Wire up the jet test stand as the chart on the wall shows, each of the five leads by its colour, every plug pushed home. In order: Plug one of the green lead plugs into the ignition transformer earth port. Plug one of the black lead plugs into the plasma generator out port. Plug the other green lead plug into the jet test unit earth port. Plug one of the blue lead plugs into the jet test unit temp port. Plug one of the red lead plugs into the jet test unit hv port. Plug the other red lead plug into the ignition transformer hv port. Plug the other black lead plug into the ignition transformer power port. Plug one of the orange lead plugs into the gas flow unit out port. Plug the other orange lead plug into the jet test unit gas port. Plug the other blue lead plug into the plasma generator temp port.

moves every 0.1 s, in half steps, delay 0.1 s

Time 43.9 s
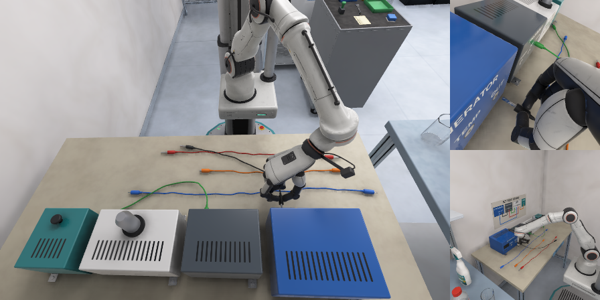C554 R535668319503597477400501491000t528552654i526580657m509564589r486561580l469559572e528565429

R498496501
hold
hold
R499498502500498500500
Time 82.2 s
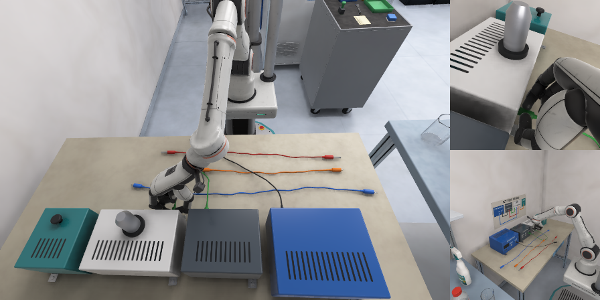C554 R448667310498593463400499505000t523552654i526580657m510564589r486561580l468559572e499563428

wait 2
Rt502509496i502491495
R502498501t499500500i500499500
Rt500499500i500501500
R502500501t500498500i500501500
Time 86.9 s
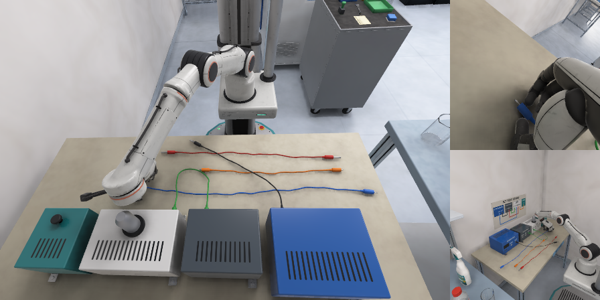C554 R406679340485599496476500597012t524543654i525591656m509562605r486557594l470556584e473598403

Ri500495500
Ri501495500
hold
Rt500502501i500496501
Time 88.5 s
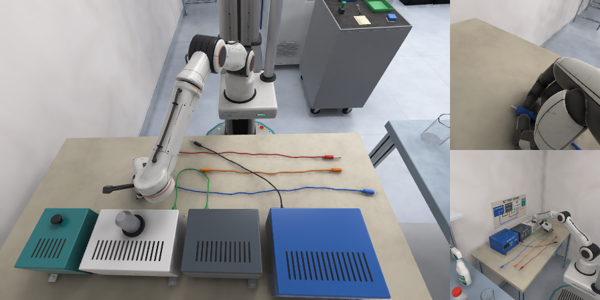C554 R406678340458590489475501597002t524549654i526581656m509562595r486559584l469558576e481588407

hold
Ri501497499
hold
R501488502500498500500t501507497i501493497l501500501
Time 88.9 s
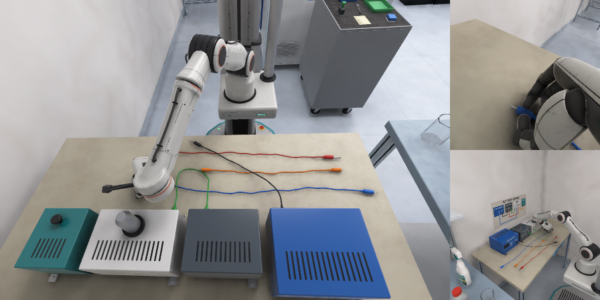C554 R406678340458590489476500597001t524549654i526581656m509562595r486559584l469558576e481588407

R501470502498492499500t502513494i502488494l501500500
R503456503496484499500t503518491i503484491m500501498r500501498l501500499
R508452502495474496500t503517492m500501497r500501497l500501497
R512454501493466494500t503517492i503484491m500501496r500501497
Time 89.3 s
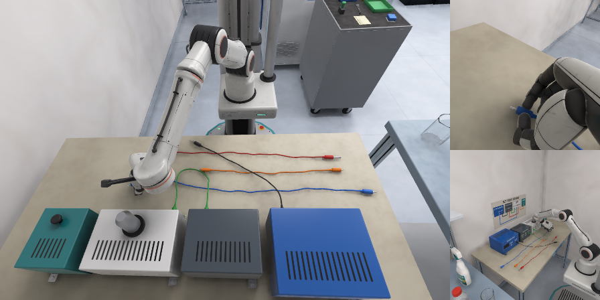C554 R406671340461590482464503593000t524552653i526580656m509563593r486560582l469558575e483580413

R515456500493464494500r500501497l500501498
R519460497493466494500m500501498
R524464494493466494500
R527466493493464494500
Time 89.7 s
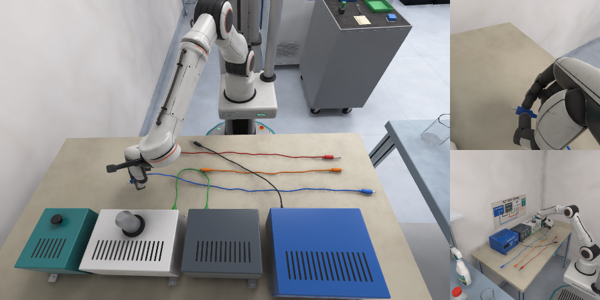C554 R411662338472591468441509580000t524552653i527580656m509564590r486561580l469559573e488568425

R529472492494464492500
R532480488496466493500
R535486487496466493500
R537490488496464491500
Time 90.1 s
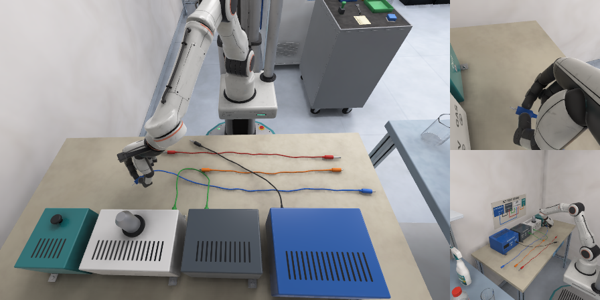C554 R419658334486590459422515561000t524552653i527580656m509564590r486561580l469559573e492561434

R535494487496466491500
R535498485496466491500
R535500485496464491500
R535504485496464491500
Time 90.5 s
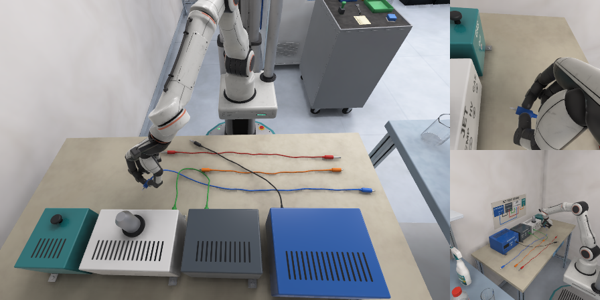C554 R427658330503590456410522538000t524552653i527580656m509564590r486561580l469559573e493558440

R535508485496464491500
R529516485499464489500
R520528487501464490500
R510534488500470492500t505517492
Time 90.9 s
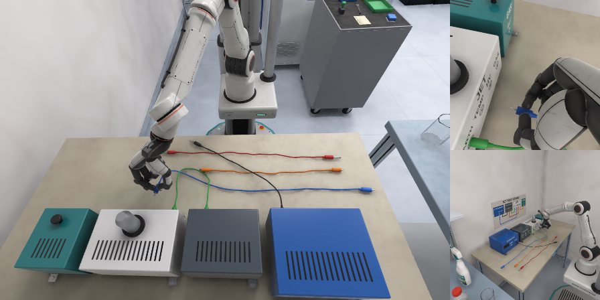C554 R435662327520589459405528513000t524552653i527580656m509564590r486561580l469559573e493557441

R501532488500478494500
R498522491499488496500
R499508498499496498500
hold
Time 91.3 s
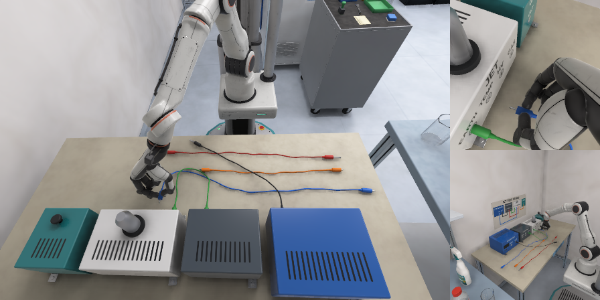C554 R435667325527588462405531503000t524552653i527580656m509564590r486561580l469559573e490559438

hold
hold
R500500485500502500500
R498500470502504501500
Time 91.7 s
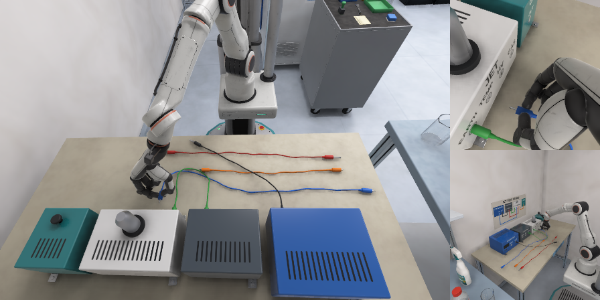C554 R435667324527588461405531503000t524552653i527580656m509564590r486561580l469559573e490559437

R498500462
R496498462502504501500
R498498470502502501500
R500498479
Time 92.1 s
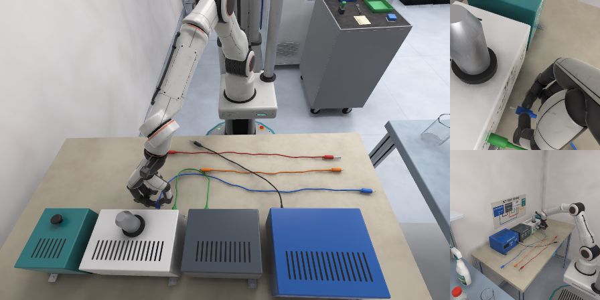C554 R434667316526589463405531506000t525552653i527580656m509564590r486561580l469559573e488564431

R501498484
R500496485
R500498492
hold
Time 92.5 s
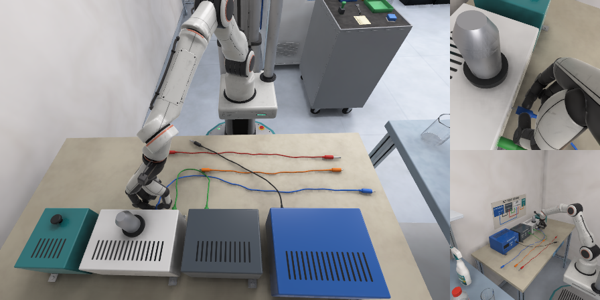C554 R434667313526589463405531506000t524552653i527580656m509564590r486561580l469559573e488565428

R501498498
hold
R501498498
R501498490
R502498484
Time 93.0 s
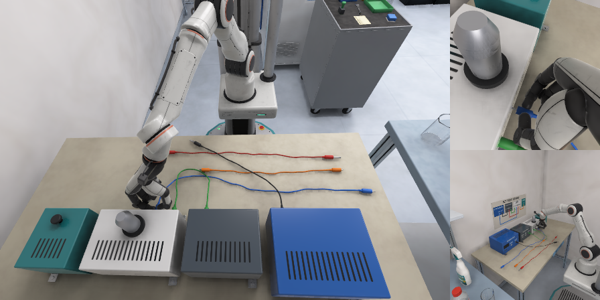C554 R434667313526589463405531506000t524552653i527580656m509564590r486561580l469559573e488565428

R502498484
R502496484
R503498482
R502500484t506517493
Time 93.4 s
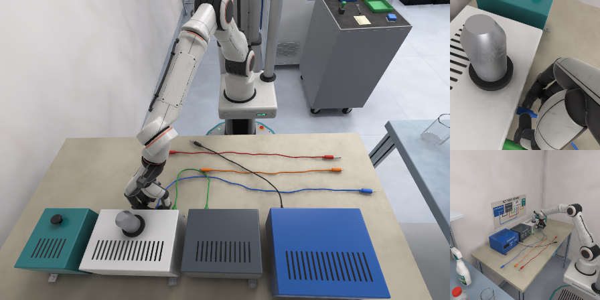C554 R434667310526589463405531506000t523552653i527580656m509564590r486561580l469559573e487566426

R502498486t503516493i502483491
hold
hold
hold
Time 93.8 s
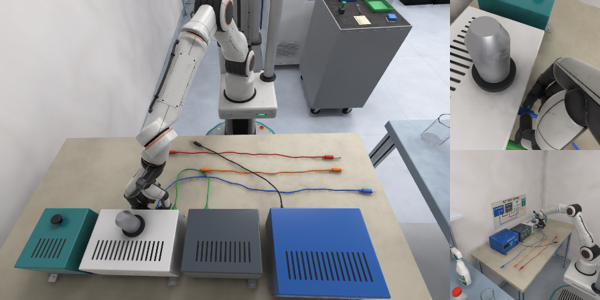C554 R434667310526589462405531507000t521552653i526580655m509564589r486561580l469559573e487567426

R502500499
R501500504
R501500504
hold
hold
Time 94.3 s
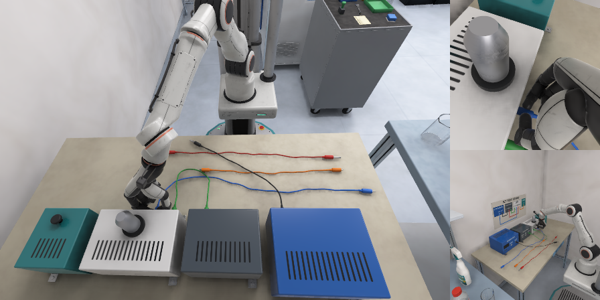C554 R434667310526589462405531506000t523552653i526580656m509564589r486561580l469559573e487566427

Rt502508497i502491496
R502500501t499500500i500499500
R502500499t500499500i500501500
Rt500499500i499501500
R502500501t501498500i500502500
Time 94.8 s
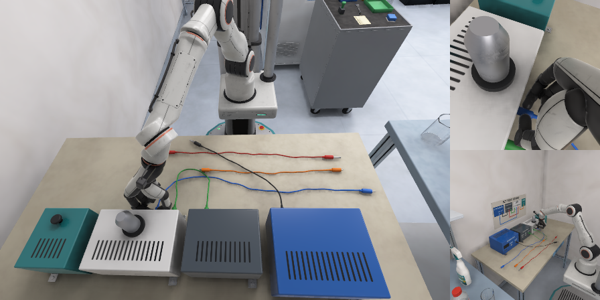C554 R434667310526589463405531506002t522550653i526582656m509564589r486561580l469559573e487566427

R501496504t501498500i500502500
R500486521500504500500t501494501i499506500m500498506r500499502l501498503
R501476540499510502500t501495501i499507500m500499508r500497509l500498504
R504476551501522504500t501498501i499504500m500500508r500499507l501497508
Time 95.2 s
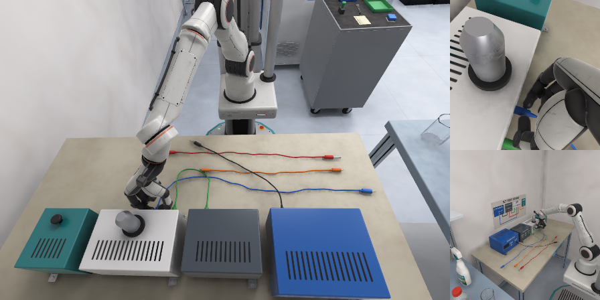C554 R434665314525589462405530509009t523545654i525588656m509563595r486559583l469558575e489564430

R507486556500532506500t501500500m500500508r500499504
R507494556502538509500m500500503r500500503l500500504
R506498554504538509500m500500503l500500503
R506498554504538507500m500500503r500500503
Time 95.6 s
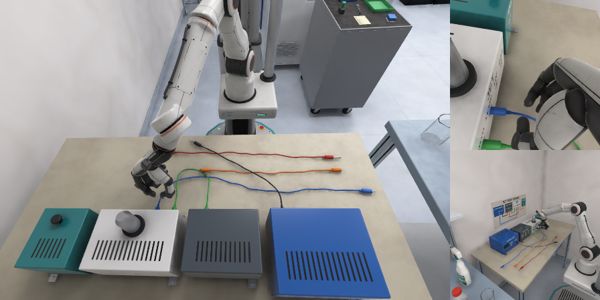C554 R435663325509590457409525534010t524545654i525589656m509563601r486558589l469556582e494559436

R508500554504538507500m500499504r500500503l501500502
R506502554504540507500r500500503l501500502
R506504552507540506500r500499502
R507504550507538506500r500499502
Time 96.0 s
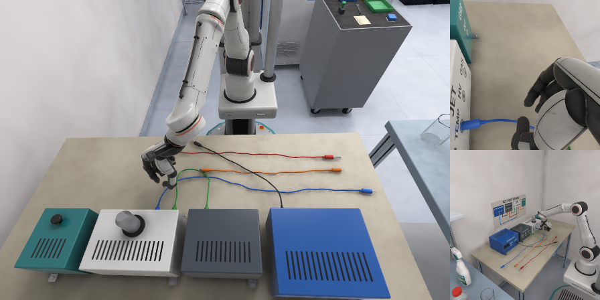C554 R435663337493591459422520559009t524545654i525589656m509562605r486558593l470556585e496558438

R507504550507538506500
R506506552507540506500
R504506551507540506500
R503506549509538505500
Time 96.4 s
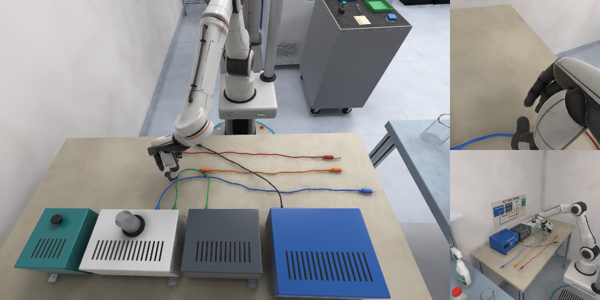C554 R435665348478592467441514579009t524545654i525589656m509562605r486557594l470556585e497559436

R505506549509540505500
R505506549507540504500
R505506549508538502500
R503508549510538503500
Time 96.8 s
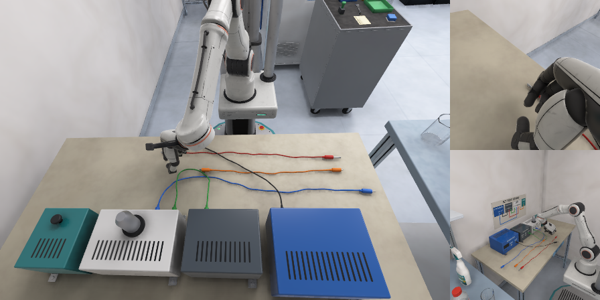C554 R436666359468592479465509593009t524545654i525589656m509562605r486557594l470556585e496561433

R501510548510540503500
R501512548508540500500
R501512548508538500500
R502516538508528500500
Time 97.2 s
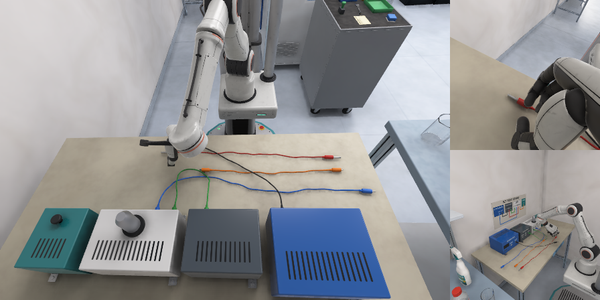C554 R435668370463593495493503600009t524545654i525589656m509562605r486557594l470556585e493564429

R502518530506520500500
R499512516502512501500
hold
hold
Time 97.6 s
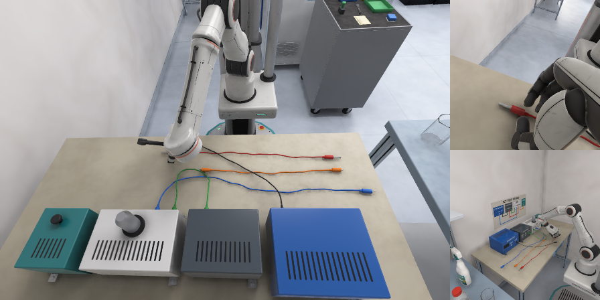C554 R435671374462593501503501600009t524545654i525589656m509562605r486557594l470556585e492565427

hold
R496504507500498492500t500498500i500501500
R492510512501498482500
R487514515499500475500
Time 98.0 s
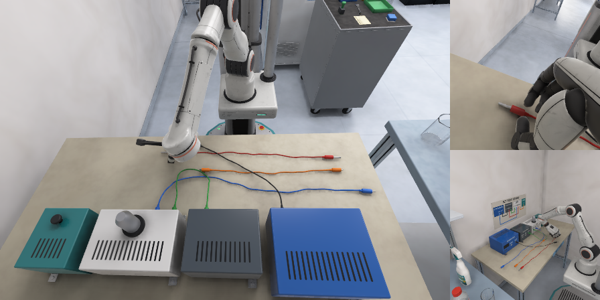C554 R435673375468595501502500600011t524543654i525590656m509562605r486557594l470556585e490565427

R487518517499500473500
R489518516500500477500
R493518510500500485500
R496518505500500494500
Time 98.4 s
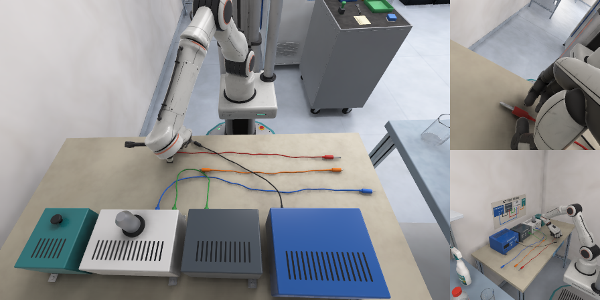C554 R433677378484599501502499600012t524543654i525590656m509562605r486557594l470556585e486566427

R501518504499500498500
R501510504
R499502502
hold
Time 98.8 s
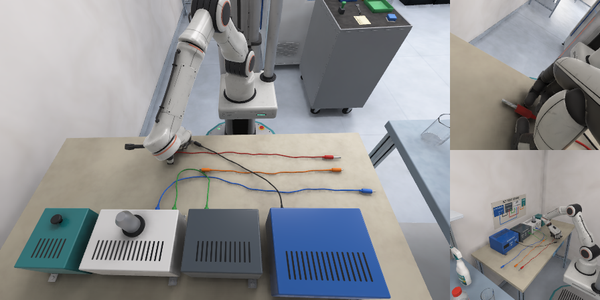C554 R433680378486599500502500600011t524543654i525590656m509562605r486557594l470556585e485567427

Rt500499501
Rt500503501i500498501
Rt500505501i500496501
Ri500495500
Ri500495500
Rt500502500i501495500
Ri500495500
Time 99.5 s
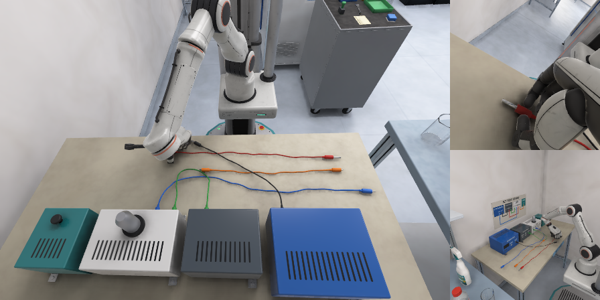C554 R433679378485599500502500600004t524548654i525585656m509562605r486557594l470556585e485567427

Rt500502500i500495500
Rt500499500i500499500r500500499
Rt500501499i500499499m500500497r500500496l500500497
Rm500500495l501500496
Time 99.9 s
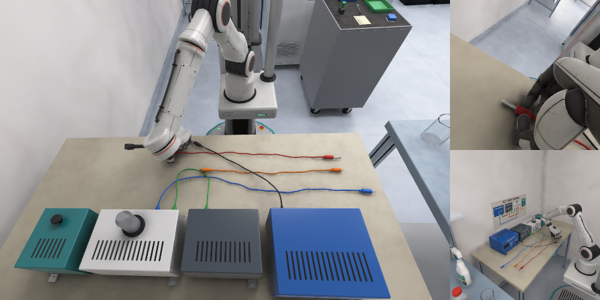C554 R433679378485599500502500600002t524549654i526582657m509562605r486557593l470556585e485567427

Rt500503499i500497499r500500496
Rm500500495r500500496l501501496
R501500502501500502500
R501500502501500517500m500500496r500501496l500501497
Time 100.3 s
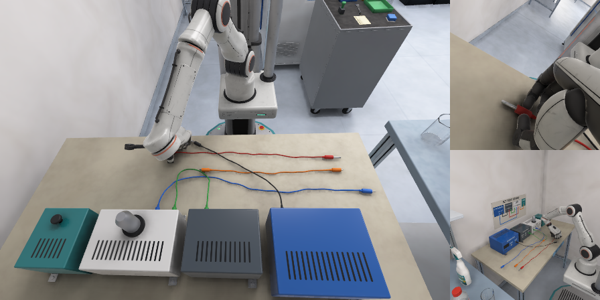C554 R433680378485599500503500600001t524549654i526581656m509562598r486557588l470557579e485567426

R503502503501500532500
R504502501499498539500t501502500m500501498r499502498l500501498
R504502501500498537500
R501496502502500523500
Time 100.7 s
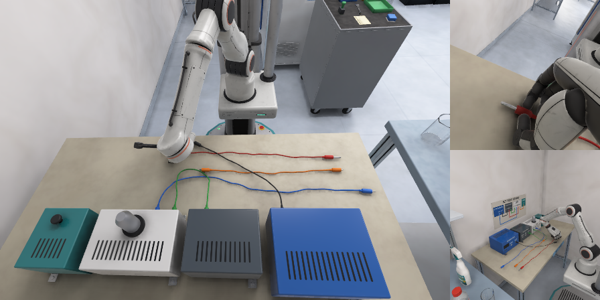C554 R433679378463593501502500600001t524549654i526581656m510562595r486558585l470558577e491566426

R499490502
R499490502
hold
hold
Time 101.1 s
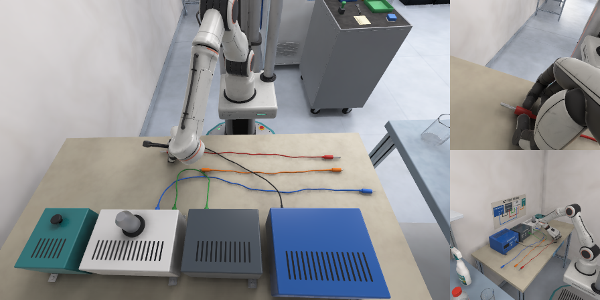C554 R432678378457590501502499600001t525549654i526581656m510563595r486559584l469558576e491566426

hold
R500480500498496499500t501508497i501493497
R500460500496488501500t501514494i502488494
R499450498494478500500t502518492i503483491m500500498r500501498l500500498
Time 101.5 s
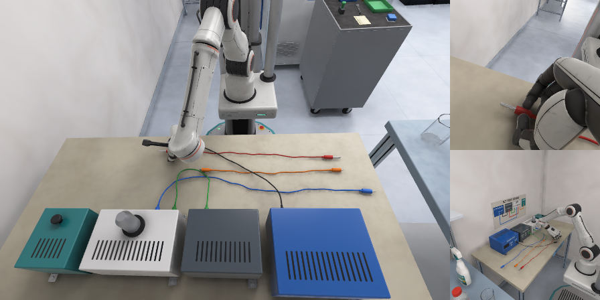C554 R432674378457590498498501600000t524551654i526580656m510563595r486559584l469558576e493563429

R496450493494470498500m500501496r500501497l500501497
R494452486495466496500t503517492r500501497
R493456481495464496500m500501497r500501497l500501498
R491462474494466498500
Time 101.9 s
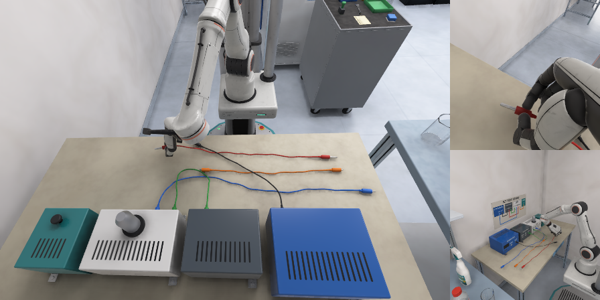C554 R431664374462591484473506596000t524551654i526580656m510564590r486560581l469559573e497557440

R488466470492466498500
R485474465493464496500
R484480462495464496500
R483488458495466496500
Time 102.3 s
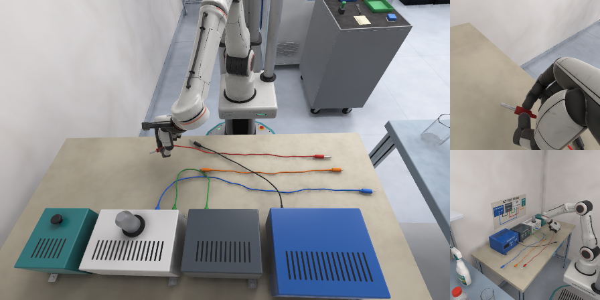C554 R429658365470591471449510586000t524551654i526580656m510564590r486560580l469559573e498554446

R481492455493464494500
R481496455493464494500
R483498458493466494500
R483500456495464495500
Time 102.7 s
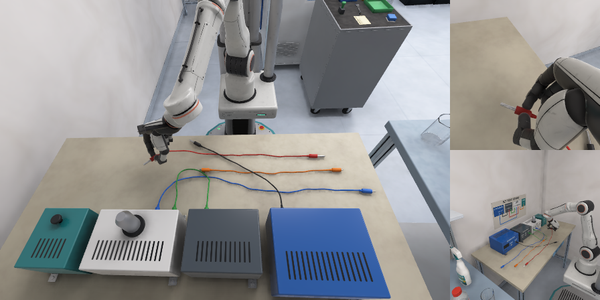C554 R426658355483591461429516569000t524551654i526580656m510564590r486560580l469559573e497554448

R483502456495464495500
R486506454496464493500
R486506453496464493500
R486506453496464493500
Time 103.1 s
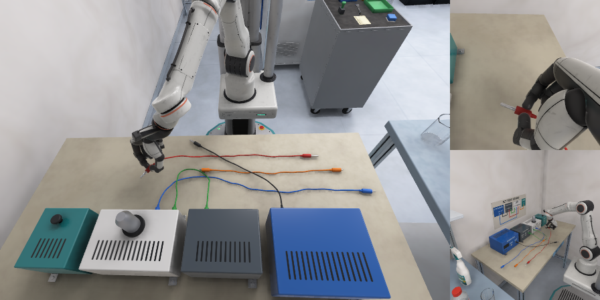C554 R423659344499590457414521547000t524551654i526580656m510564590r486560580l469559573e494555446

R488508453496466493500
R491510452496466493500
R492512454496466493500
R492514454498464491500
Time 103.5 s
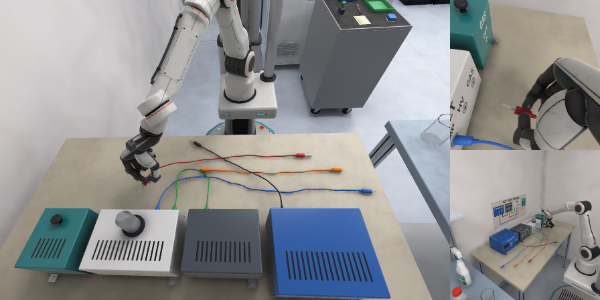C554 R422661333515590458406527523000t524551654i526580656m510564590r486560580l469559573e490558442

R492518456498466491500
R493524465497474495500
R498524479497484497500
R500514492
